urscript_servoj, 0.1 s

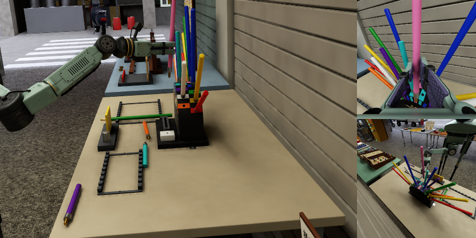R joints 65 84 -66 106 -119 35 30, 905 -33 1142, 91 39 -11, 39 -92 -4, 14. Torso joints 620. Base. Camera 807 -1559 1351, 7 95 -30, 99 -9 -4
servoj([1.1300, 1.4678, -1.1458, 1.8491, -2.0850, 0.6146, 0.5181])
rq_move(224)
set_torso([0.620])
set_base([0.000, 0.000, 0.0000])

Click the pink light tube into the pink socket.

servoj([1.0327, 1.4858, -1.2154, 1.6182, -1.8343, 0.3686, 0.1882])
rq_move(255)
set_torso([0.621])
set_base([0.000, 0.000, -0.0004])
